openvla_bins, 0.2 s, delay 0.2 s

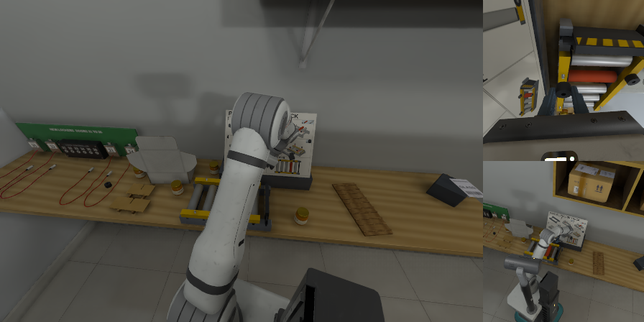R 66 45 824, -49 69 53, 5 63 -78, 28. Base. Head -70 39. Camera 698, 0 -78 -63

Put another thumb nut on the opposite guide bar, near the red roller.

122 136 135 128 128 128 2 128 128 128 128 128
